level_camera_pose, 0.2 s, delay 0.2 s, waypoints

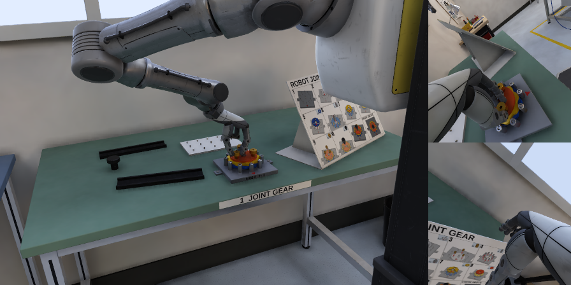R 501 161 1271, 0 100 0, -35 0 94, 104, tips 9 -10 133, 25 112 135, 7 113 135, -11 113 131. L 47 443 1026, 0 100 1, -90 0 -44, 15, tips 16 -35 134, 26 -66 135, 7 -67 135, -11 -44 64. Base. Camera 514, -2 37 93, 100 5 0
R625540568500600500465500594104t500500500i500500500m500500500r500500500 L512611506500600501410500456015t500500500i500500500m500500500r500500500 B500500500

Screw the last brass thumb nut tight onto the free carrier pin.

L511610507499600500404500529001t501480493i498511497m500510496r500498497
